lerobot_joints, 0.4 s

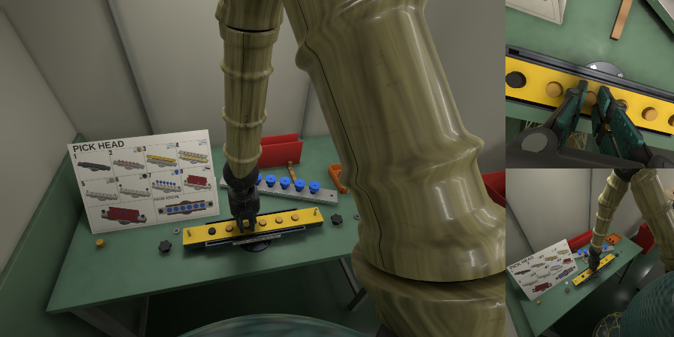R joints 139 -4 7 133 129 6 69, 531 -173 932, 4 -5 -100, -19 -98 4, 18. Torso joints 724. Base. Head -22 44. Camera 126 -31 1576, 67 -27 -70, -38 -93 0
{"j1.pos": 138.6, "j2.pos": -3.6, "j3.pos": 6.5, "j4.pos": 132.8, "j5.pos": 129.1, "j6.pos": 6.2, "j7.pos": 69.0, "grip.pos": 16, "t1.pos": 723.6, "forward.pos": 0.0, "left.pos": 0.0, "turn_left.pos": 0.0, "pan.pos": -22.0, "tilt.pos": 44.0}

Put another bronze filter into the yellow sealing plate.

{"j1.pos": 138.6, "j2.pos": -3.7, "j3.pos": 6.6, "j4.pos": 132.8, "j5.pos": 129.2, "j6.pos": 6.1, "j7.pos": 69.1, "grip.pos": 34, "t1.pos": 723.6, "forward.pos": 0.1, "left.pos": 0.1, "turn_left.pos": 0.0, "pan.pos": -22.0, "tilt.pos": 44.0}
